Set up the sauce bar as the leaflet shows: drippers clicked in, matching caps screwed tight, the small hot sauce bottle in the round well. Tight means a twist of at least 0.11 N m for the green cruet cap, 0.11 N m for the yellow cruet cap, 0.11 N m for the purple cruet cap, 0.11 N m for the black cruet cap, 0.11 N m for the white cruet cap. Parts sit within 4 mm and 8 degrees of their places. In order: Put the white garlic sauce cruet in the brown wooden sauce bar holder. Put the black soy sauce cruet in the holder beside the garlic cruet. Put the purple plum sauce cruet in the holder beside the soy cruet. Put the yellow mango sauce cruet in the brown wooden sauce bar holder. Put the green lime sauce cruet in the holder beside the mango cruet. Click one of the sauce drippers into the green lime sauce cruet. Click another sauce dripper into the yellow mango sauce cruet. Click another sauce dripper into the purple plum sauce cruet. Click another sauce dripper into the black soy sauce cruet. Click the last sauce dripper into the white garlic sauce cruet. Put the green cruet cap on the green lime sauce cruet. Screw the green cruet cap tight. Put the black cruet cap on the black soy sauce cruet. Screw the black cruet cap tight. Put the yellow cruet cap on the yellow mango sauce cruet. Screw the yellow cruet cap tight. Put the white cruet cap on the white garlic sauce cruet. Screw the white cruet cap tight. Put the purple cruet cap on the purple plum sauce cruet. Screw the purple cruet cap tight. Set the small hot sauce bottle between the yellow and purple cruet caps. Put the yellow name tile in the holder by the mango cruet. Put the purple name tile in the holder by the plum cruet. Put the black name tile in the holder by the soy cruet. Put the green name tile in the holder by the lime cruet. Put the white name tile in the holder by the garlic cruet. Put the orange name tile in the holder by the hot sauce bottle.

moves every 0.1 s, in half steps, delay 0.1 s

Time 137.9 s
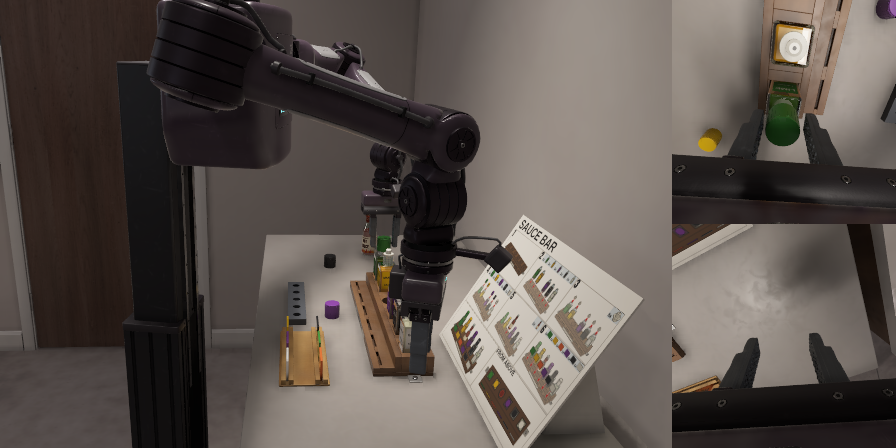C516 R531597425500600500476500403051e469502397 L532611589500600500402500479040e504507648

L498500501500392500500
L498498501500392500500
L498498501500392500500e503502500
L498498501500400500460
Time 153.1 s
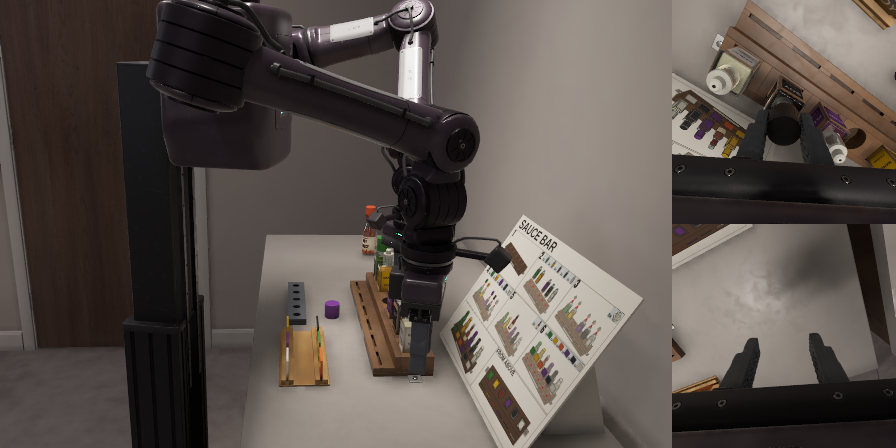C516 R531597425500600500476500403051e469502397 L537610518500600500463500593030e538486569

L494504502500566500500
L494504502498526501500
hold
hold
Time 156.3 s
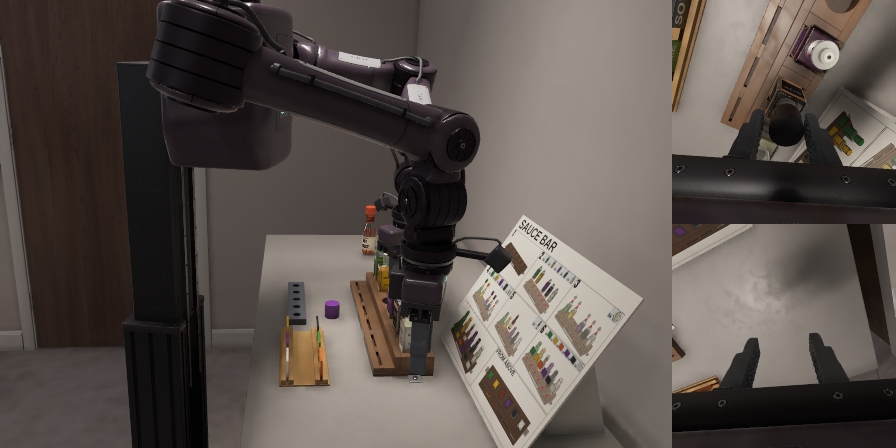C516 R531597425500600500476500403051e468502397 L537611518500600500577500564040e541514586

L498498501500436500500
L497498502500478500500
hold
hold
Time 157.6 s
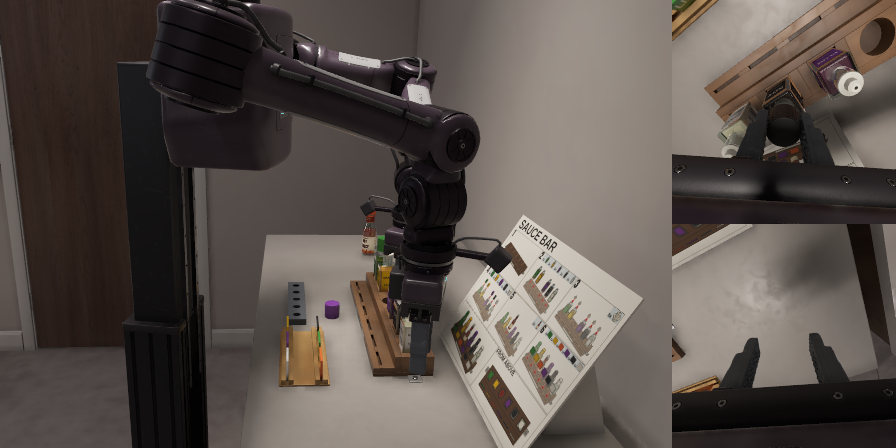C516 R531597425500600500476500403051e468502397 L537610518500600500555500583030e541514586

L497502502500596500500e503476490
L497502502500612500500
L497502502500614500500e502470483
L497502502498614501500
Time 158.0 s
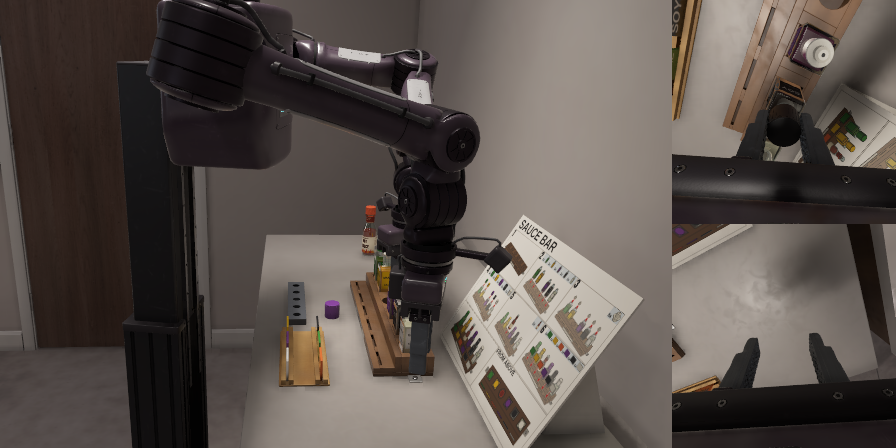C516 R531597425500600500476500403051e468502397 L537611518501600500598499519030e542508583

L496502501500612503500e501466482
L496502501501614502500
L494502502498614501500
L494502502498614501500e497466480
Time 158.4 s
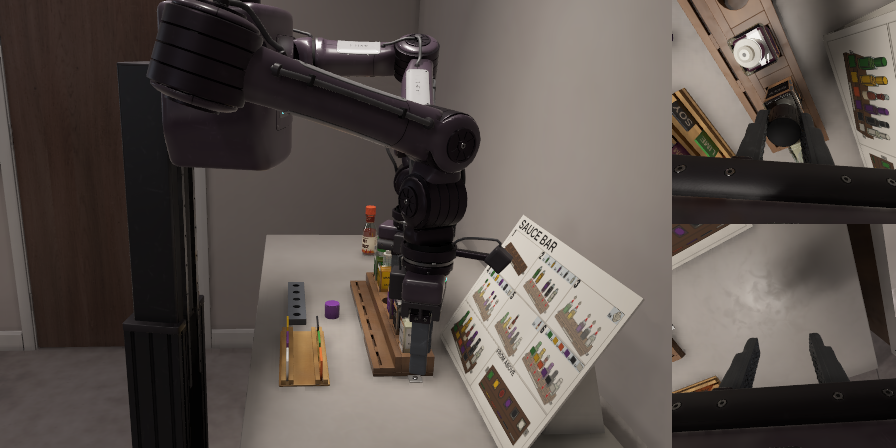C516 R531597425500600500476500403051e468502397 L537611518501600500579500438030e542501580

L494502502500614503500
L494502502501612502500
L494502502500612500500e493470475
L494502502500614503500
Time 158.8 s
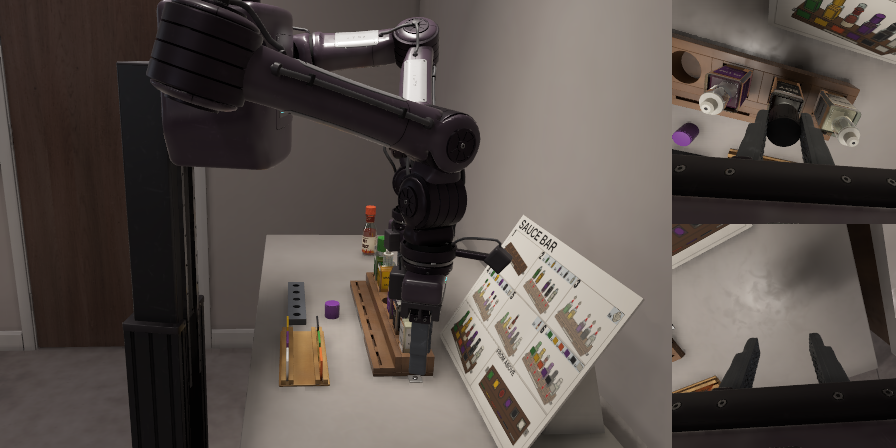C516 R531597425500600500476500403051e468502397 L537611518501600500515500401030e541495576

L495502504500614503500e488466469
L495502504498612501500e491478479
L495502504500614500500e497494490
L495502504501614502500e500502493
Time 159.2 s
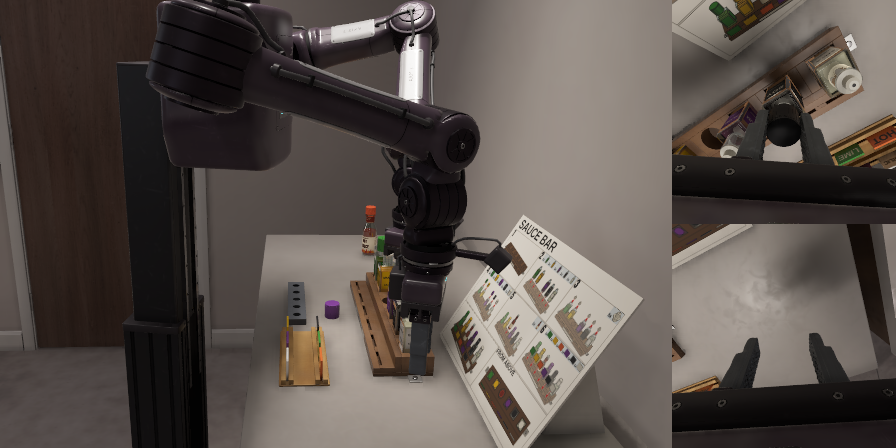C516 R531597425500600500476500403051e468502397 L537611518501600500434500425030e539488571

L495502504501612502500e502506499
L495502504501612502500e502506499
L495502504501614502500e498500491
L495502504501614502500e500504497
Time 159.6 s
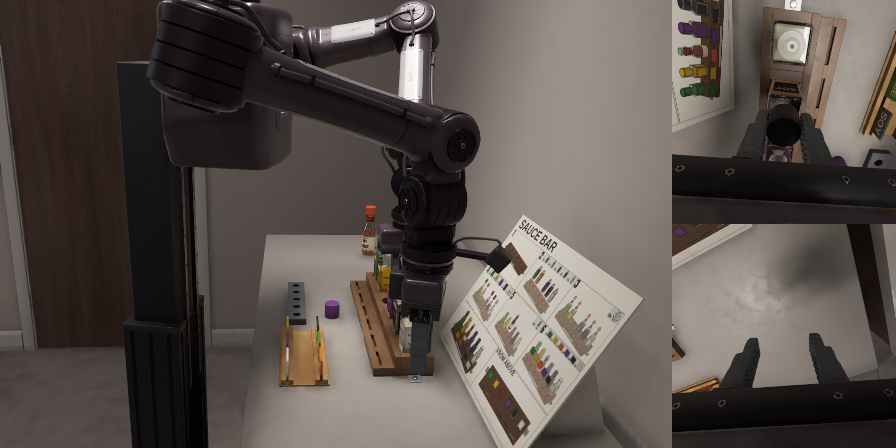C516 R531597425500600500476500403051e468502397 L537611518501600500400501501030e539487570

L495502504501612502500e502506499
L495502504501612502500e500502497
L495502504501612502500e500504497
L495502504501612502500
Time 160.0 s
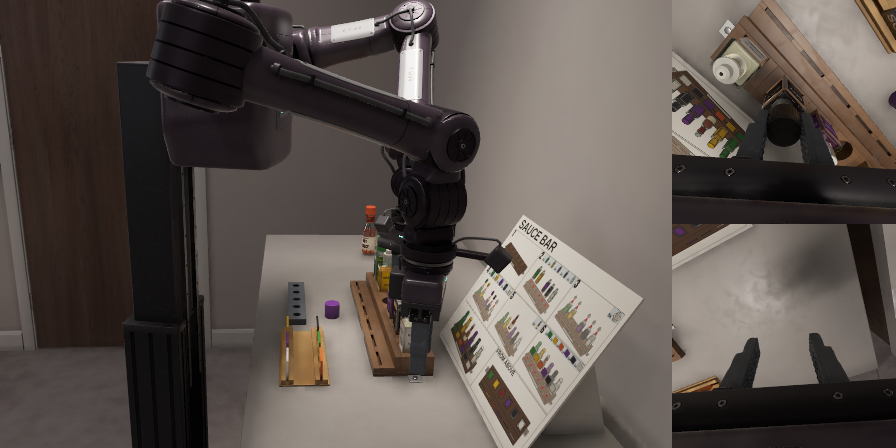C516 R531597425500600500476500403051e468502397 L537611518501600500436501577030e539487570

L495502504501606502510
L495502504501566502500
L497502502501522502500
hold
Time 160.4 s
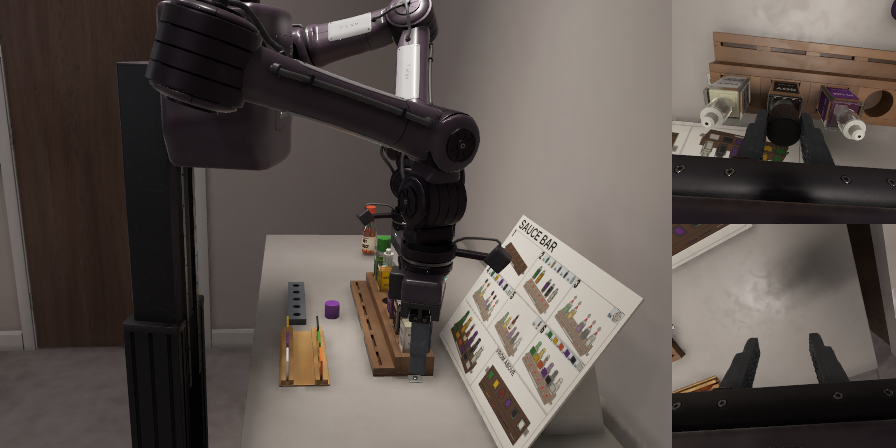C516 R531597425500600500476500403051e468502397 L537611518501600500492500600030e537484566

hold
hold
L498498501500492500500
L498498501500454500500
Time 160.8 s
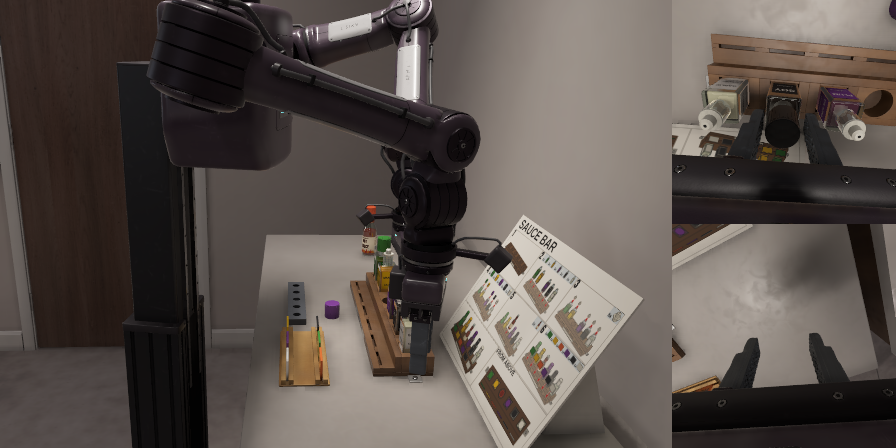C516 R531597425500600500476500403051e468502397 L537612518500600500492500600040e537484566

L498498501500412500500
L498498504500394500500
L498498504499392498500
L498498504499394498500
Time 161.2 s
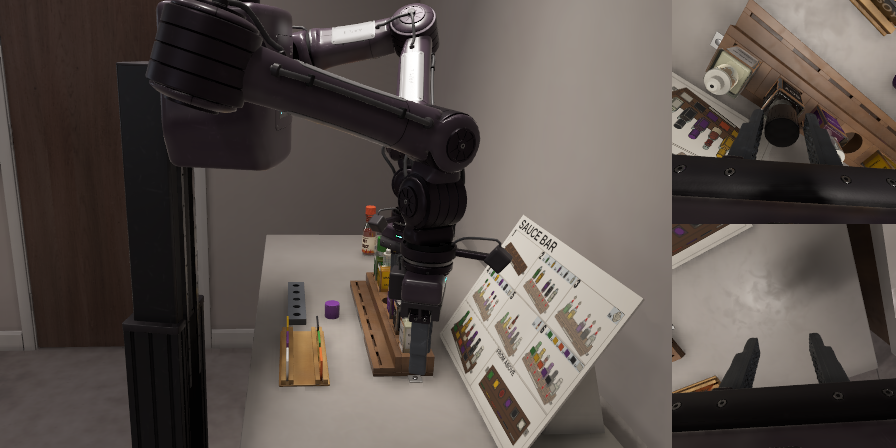C516 R531597425500600500476500403051e468502397 L537611518500600500425500566040e540491573

L498498501500392500500
L498498501500392500500
L498500501499392498500
L498500501499392498500e503532518
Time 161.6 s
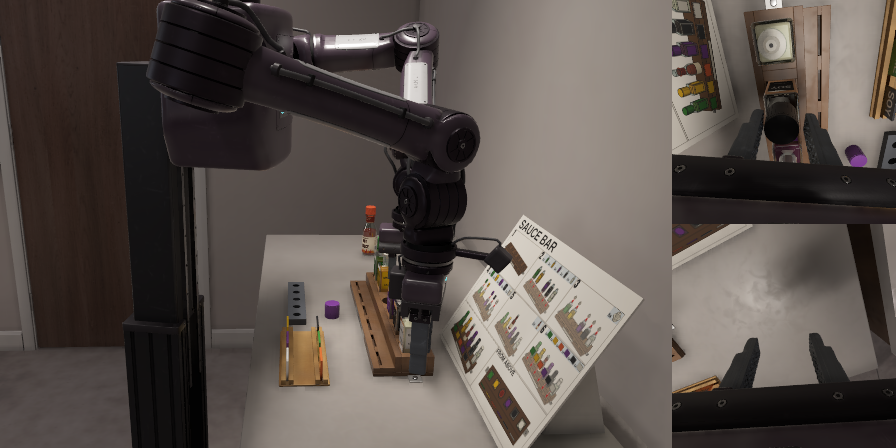C516 R531597425500600500476500403051e468502397 L537611518500600500400500500040e541497577

L497498502500400500460
L497498502500438500500
hold
L497500502500498500500
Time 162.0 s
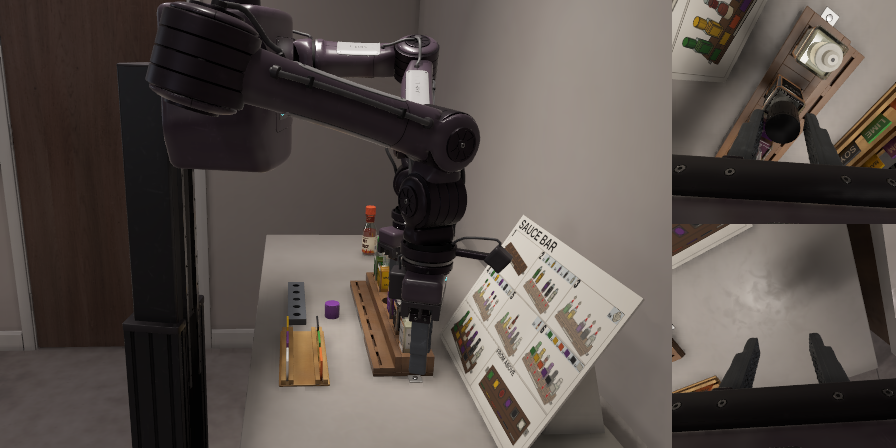C516 R531597425500600500476500403051e468503397 L537611518500600500417500445040e542503581

hold
hold
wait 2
L497500502500546500500
L498502501500592500500
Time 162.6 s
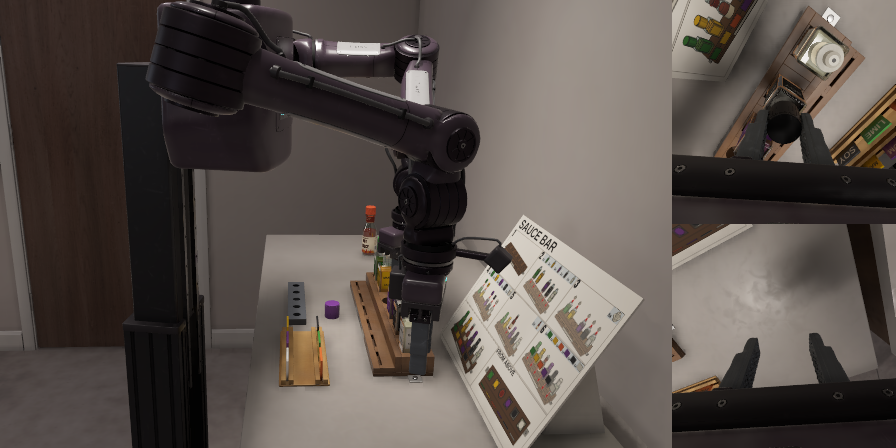C516 R531597425500600500476500403051e468503397 L537611518500600500414500449030e542502580

L497502502500606500500e496466475
L496502501500608500500
L496502501498610501500
L496502501498610501500
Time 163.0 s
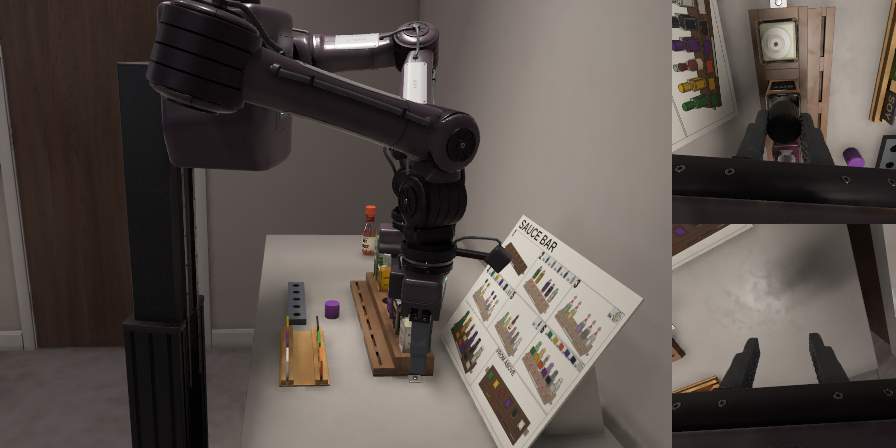C516 R531597425500600500476500403051e468502397 L537611518501600500401501517030e541496576

L496502501500608500500
L494502499501608502500
L494502502500608503500e487466467
L494502502498604501500
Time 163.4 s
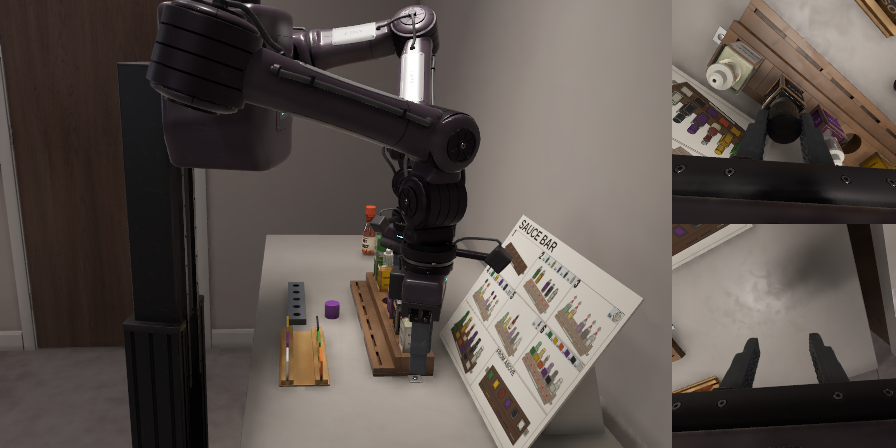C516 R531597425500600500476500403051e468502397 L537611518501600500446500584031e539489571

L495502504500566500500
L497502502500526500500
hold
hold
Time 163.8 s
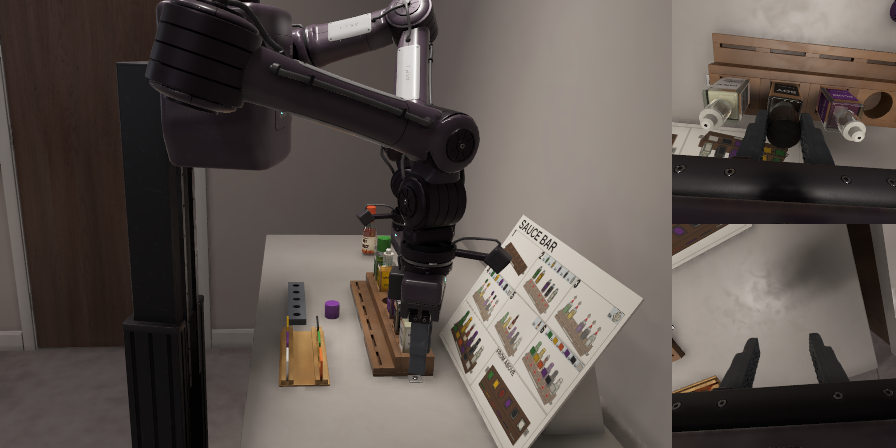C516 R531597425500600500476500403051e468502397 L537612518500600500492500600030e537484566

L500500503500500500513
hold
hold
hold
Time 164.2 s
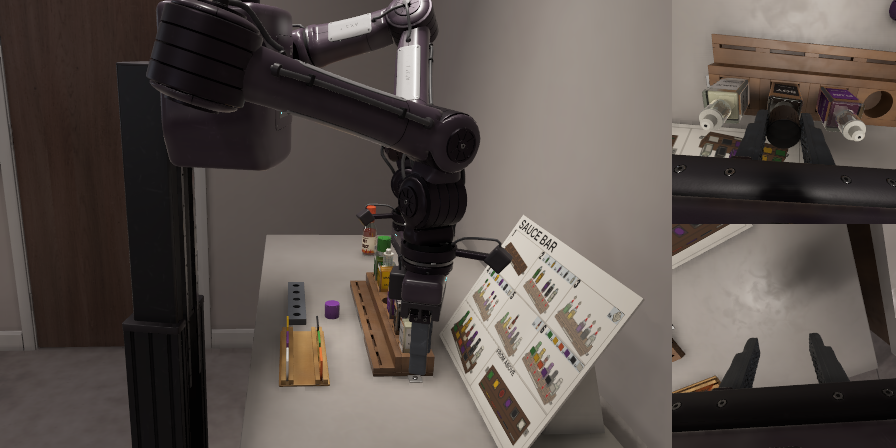C516 R531597425500600500476500403051e468502397 L537612518500600500492500600039e537484566

hold
hold
L498468504
L501438514500494500508
L508440547500472500500
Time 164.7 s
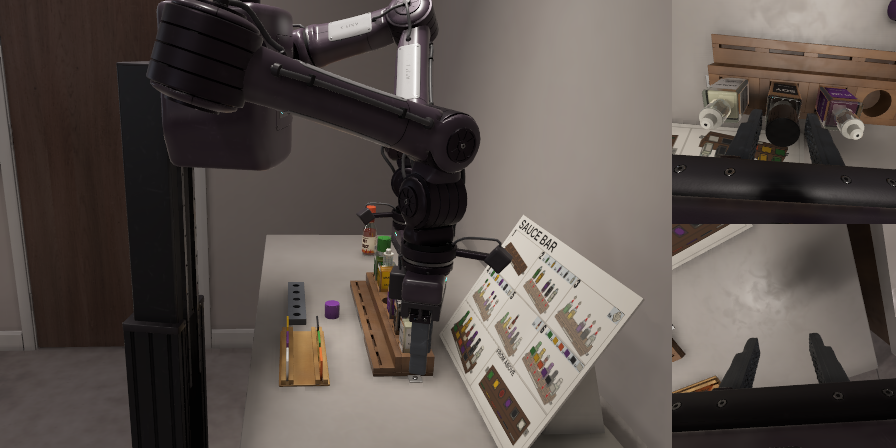C516 R531597425500600500476500403051e468502397 L537609518500600500492500600043e537482567

L514462580500450500500
L520488598500438500500e506504604
L523508606500434500500e510540621
L523520606500434500500e503562629
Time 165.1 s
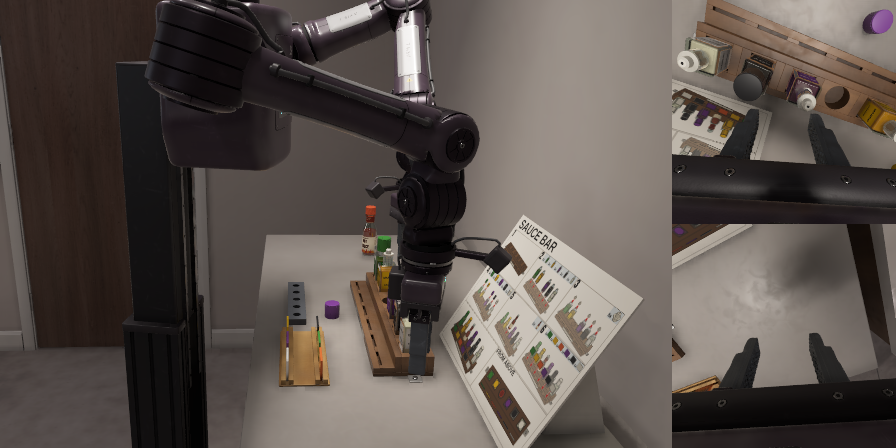C516 R531597425500600500476500403051e468502397 L540600532500600500460500592051e536477585

L521524603500436500500e489574627
L519526601500436500500e474578623
L521526603500436500500e459576614
L521526603500436500500e448570603
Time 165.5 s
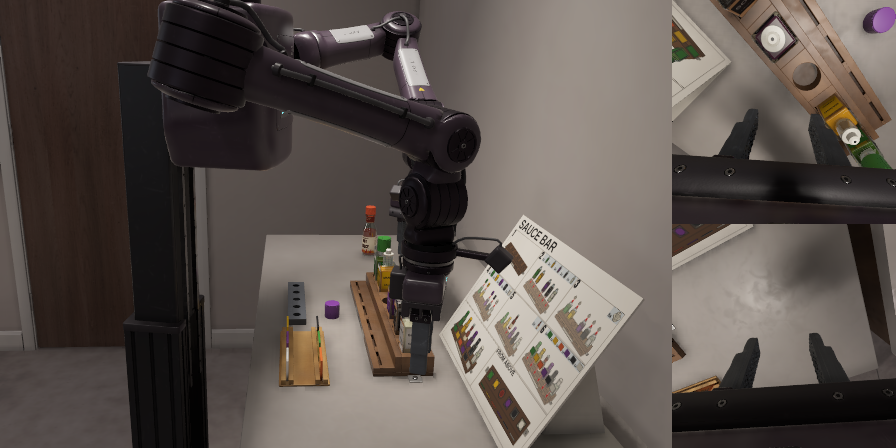C516 R531597425500600500476500403051e468502397 L546605555500600499421500561051e534492614

L521526603502436499500e444556585
L522526604502436499500e449530565
L523526603500436500500
L521526603500436500500
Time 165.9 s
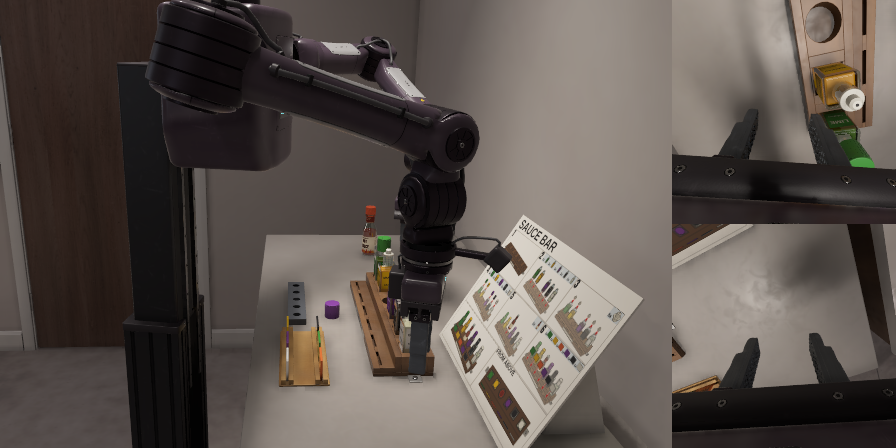C516 R531597425500600500476500403051e468502397 L551611578500600500401500515051e521503634

L519526601500436500500
L522526601500434500500
L521524600502436499500
L520524595502440499500
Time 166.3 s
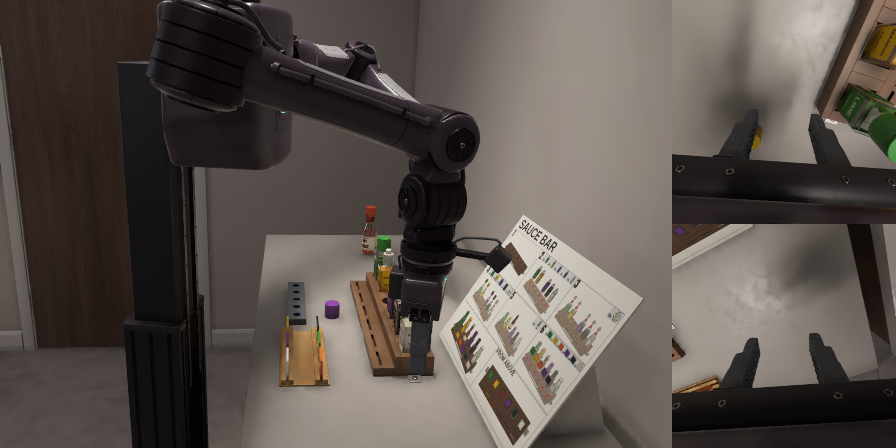C516 R531597425500600500476500403051e468502397 L556618601500600500406499466051e511506643

L518526587500444500500
L512526559499462498500
L504526532500480497500
L501514512502492499500
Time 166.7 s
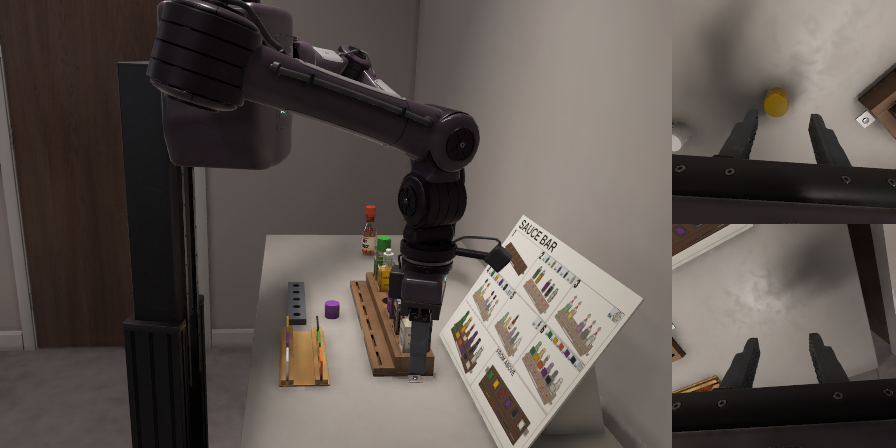C516 R531597425500600500476500403051e468502397 L560624619500600499427499432051e507509646

hold
L499498498
hold
hold
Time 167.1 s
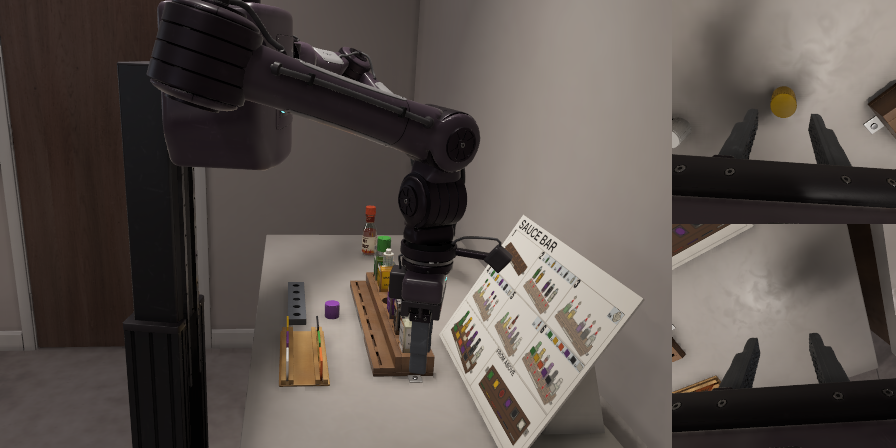C516 R531597425500600500476500403051e468502397 L560626620500600500430500429051e507510646

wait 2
L499498498
hold
L499498498
hold
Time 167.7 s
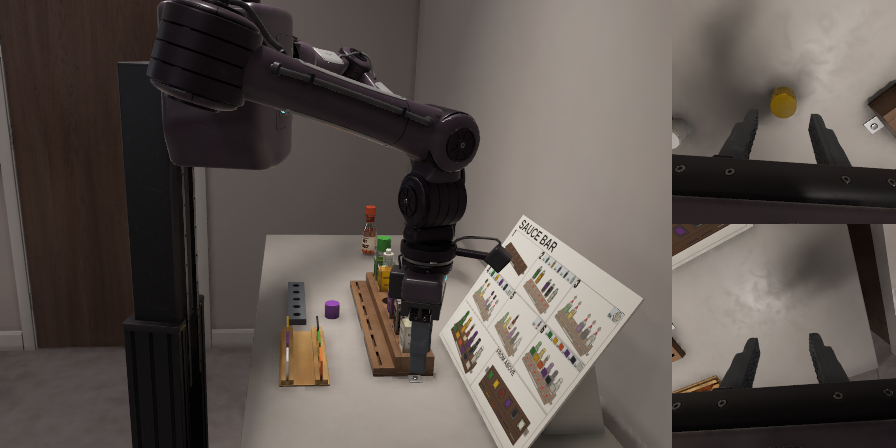C516 R531597425500600500476500403051e468502397 L560626620500600500429500429051e507510646

hold
L497518500e519504488
L498538501
L500544500
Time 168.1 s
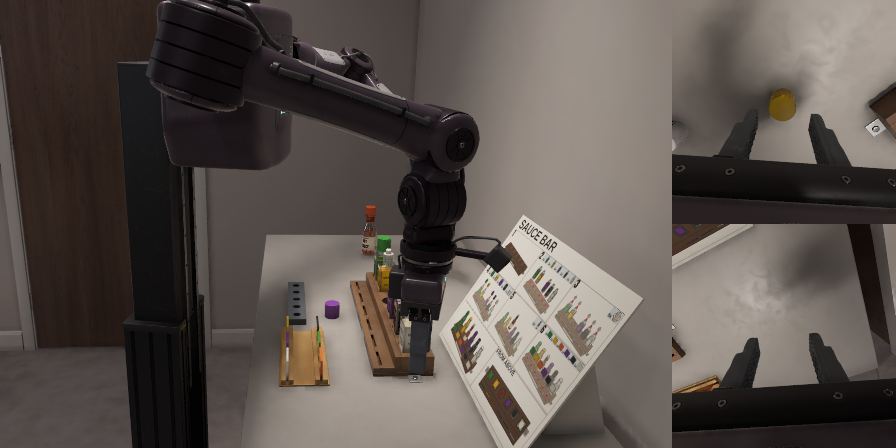C516 R531597425500600500476500403051e468502397 L561630620500600500429500429051e510511644

L498544501
L498536501e509526488
L497526500e504524492
L496512501
